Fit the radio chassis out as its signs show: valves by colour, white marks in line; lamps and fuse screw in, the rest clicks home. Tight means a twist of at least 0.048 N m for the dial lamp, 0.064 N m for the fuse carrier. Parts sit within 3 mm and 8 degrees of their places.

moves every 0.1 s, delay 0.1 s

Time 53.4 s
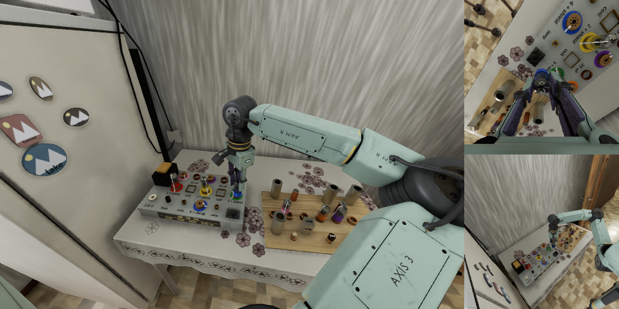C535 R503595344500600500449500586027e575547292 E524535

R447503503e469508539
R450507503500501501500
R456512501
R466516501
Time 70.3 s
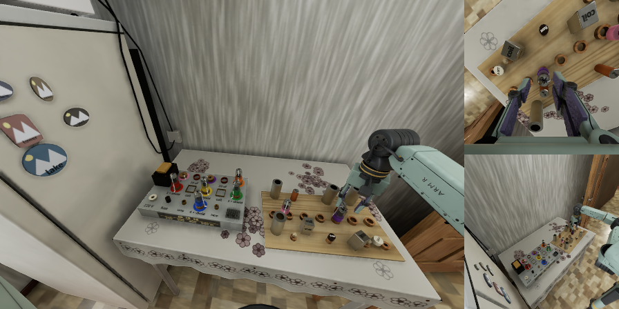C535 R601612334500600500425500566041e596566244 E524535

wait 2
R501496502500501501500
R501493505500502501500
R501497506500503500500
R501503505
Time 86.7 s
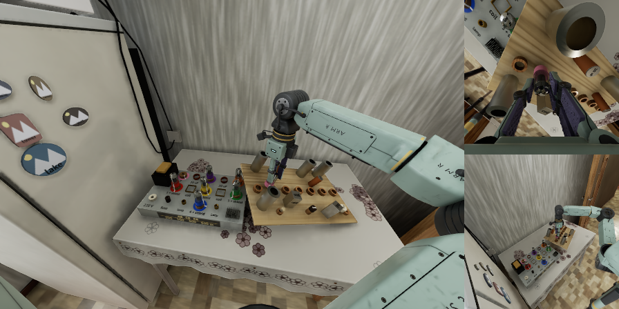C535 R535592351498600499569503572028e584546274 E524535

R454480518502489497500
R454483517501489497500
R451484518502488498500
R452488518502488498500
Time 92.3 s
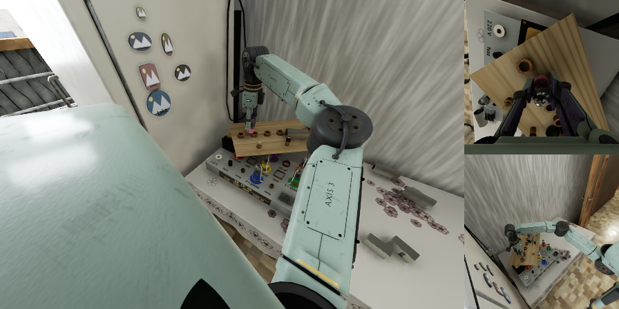C543 R508591397500600498529502596027e547549319 E546543

E339511
E341510
E353510
E373508
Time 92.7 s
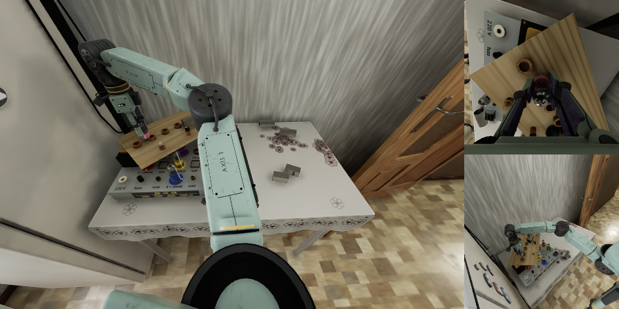C546 R400590365501600498462502593027e480548330 E507546

E399507
E431504
hold
hold
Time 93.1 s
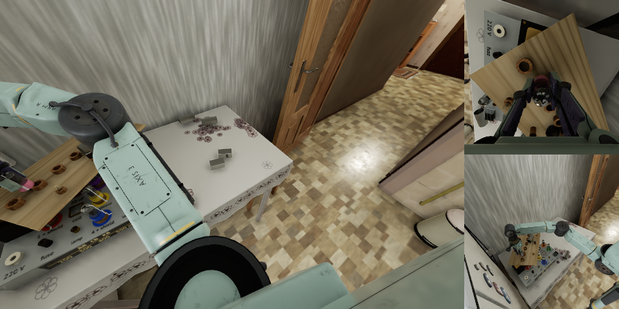C548 R349590304502600499423502564027e436547310 E479548

hold
hold
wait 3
E504500
E522497
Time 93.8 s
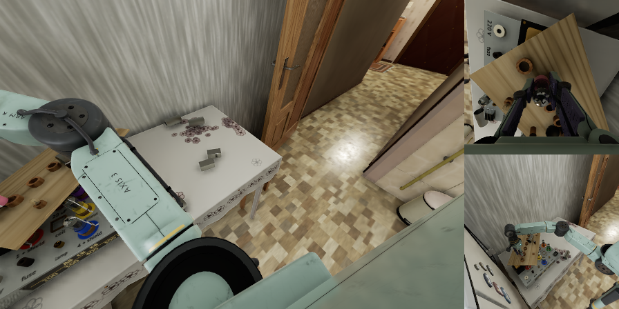C548 R345590295502600499420502560027e432547306 E476548

E551492
E584485
E615480
E637476
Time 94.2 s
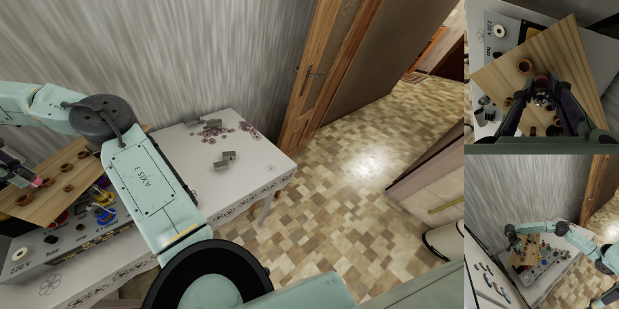C547 R354590313502600499428502569027e441547313 E483547

E648475
E648475
E637477
E614480
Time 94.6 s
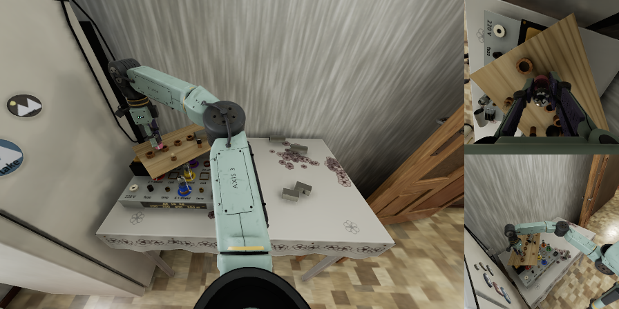C540 R435592384501600498485502599027e504550331 E521540

E581486
E546492
hold
hold
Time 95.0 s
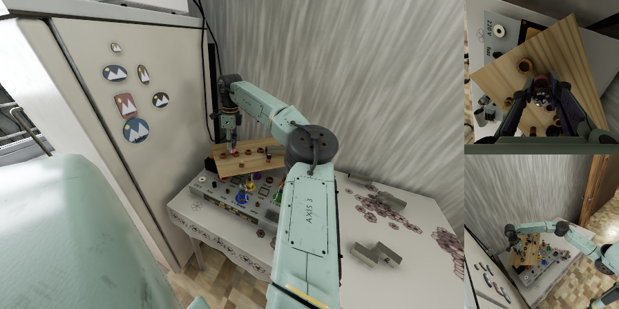C536 R502594396500600498526502597027e544551320 E545536

hold
hold
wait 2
E496500
E476502
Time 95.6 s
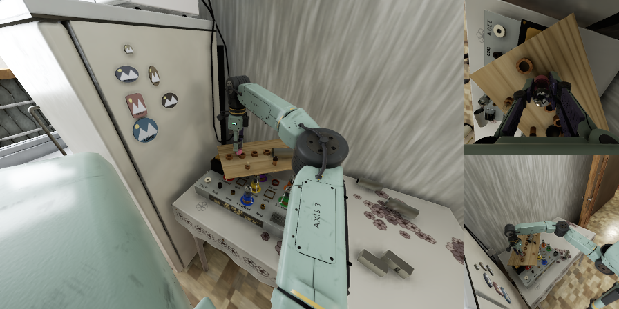C536 R506594396500600498528502596027e546551319 E546536

E447504
E419506
E409507
E421506
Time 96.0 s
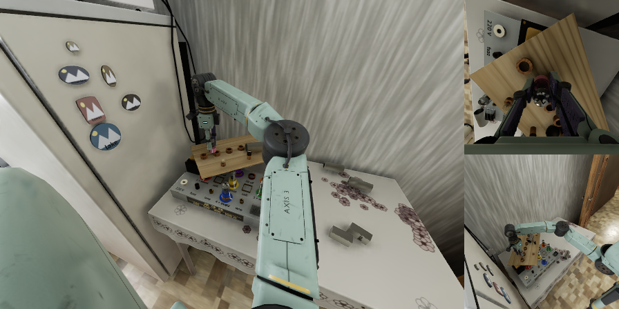C537 R468593393501600498506502600027e525551327 E533537

hold
hold
hold
hold
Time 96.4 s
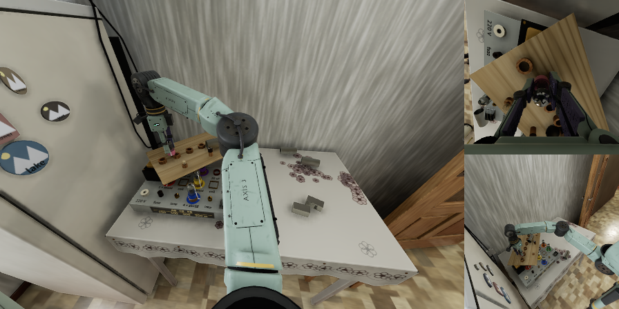C538 R434593383501600498484502599027e503551330 E520538

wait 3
R501502501
R501500500
R501498499
R501496498
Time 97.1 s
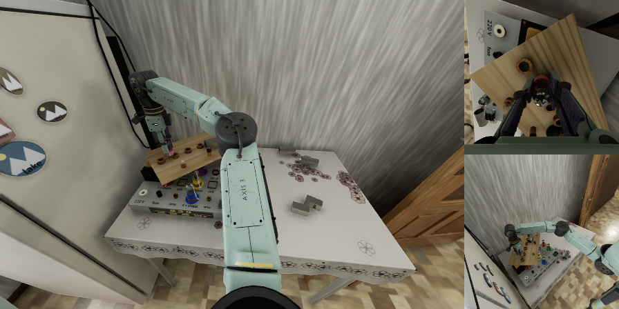C538 R433593382501600498484502599027e503550330 E520538

R501494498
R500493498
R500493498
R500494498
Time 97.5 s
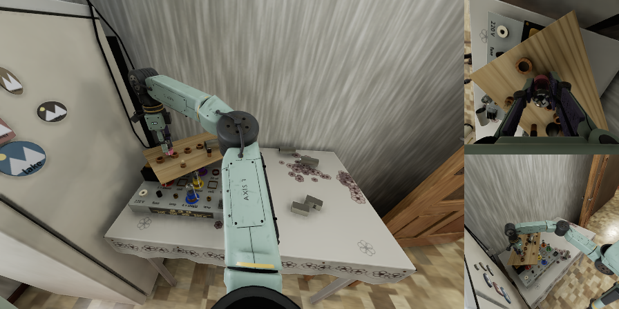C538 R433591381500600498484502599027e504549330 E520538

hold
hold
hold
hold
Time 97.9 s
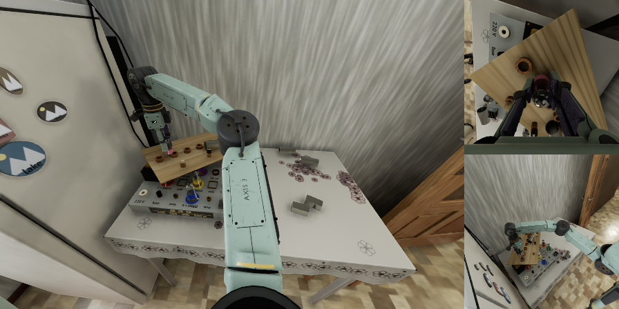C538 R433590381500600498483502599027e504549329 E520538

hold
hold
hold
hold
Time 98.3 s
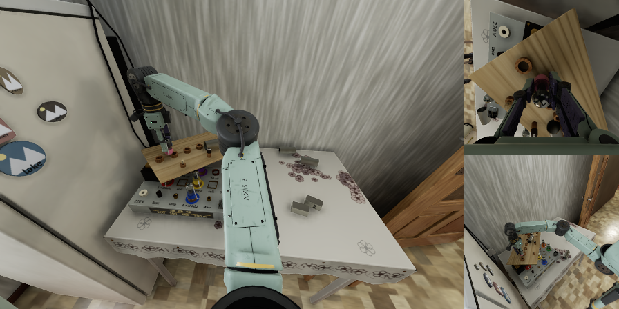C538 R433590381501600498483502599027e504549329 E520538

hold
hold
hold
hold
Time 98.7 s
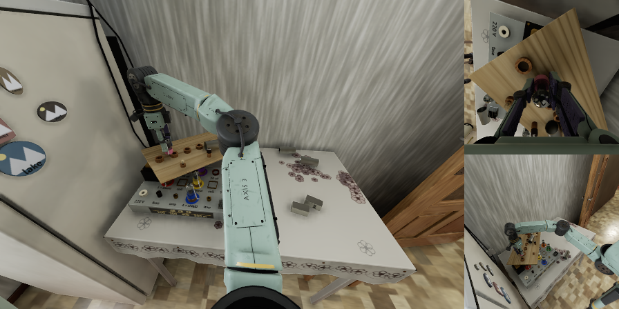C538 R433590381501600498483502599027e504549329 E520538

hold
hold
hold
hold
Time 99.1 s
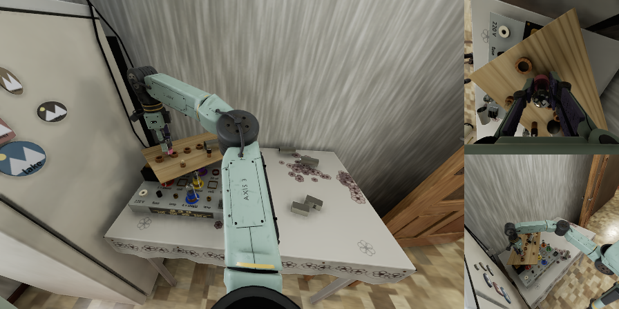C538 R433590381501600498483502599027e504549329 E520538

hold
hold
R499499499
R499500498502501499500
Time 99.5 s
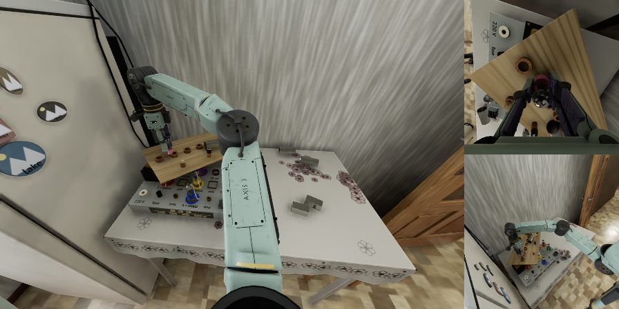C538 R433590381501600498483502599027e503549329 E520538

R498501496503501498500
R498502495503500497500
R497502494503500497500
R497502493503501497500
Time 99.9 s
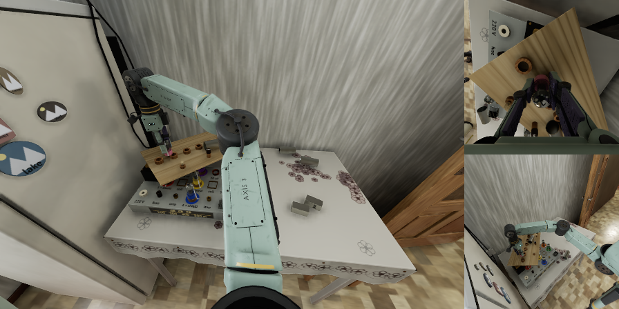C538 R433591379504600500483501599027e503548329 E520538

R497502492503501497500
R498503492503501497500
R498502494503501497500
R498502495
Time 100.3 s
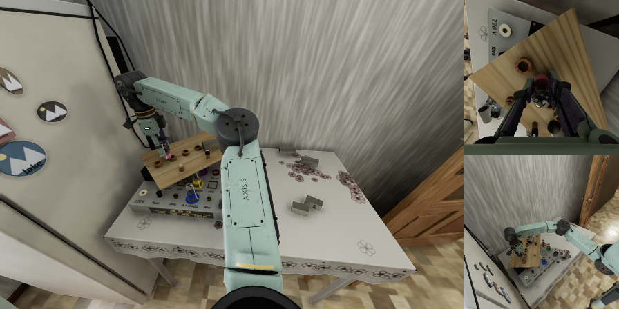C538 R431592376508600503483498598027e503547329 E520538

R499501496502501498500
R500501497
hold
hold
